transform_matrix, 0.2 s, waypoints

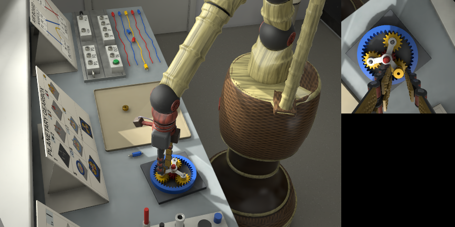R 373 513 85, 0 0 -100, 13 99 0, 29. Base. Camera 265 1357 1085, 8 -73 -67, -99 -14 4
matrix: -0.991 0.131 -0.001 0.373 0.131 0.991 -0.001 0.513 0.001 -0.001 -1.000 0.085; gripper: 0.029
base: 0.000 0.000 0.000

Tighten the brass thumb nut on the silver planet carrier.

matrix: -0.995 -0.105 0.000 0.373 -0.105 0.995 0.006 0.514 -0.001 0.006 -1.000 0.078
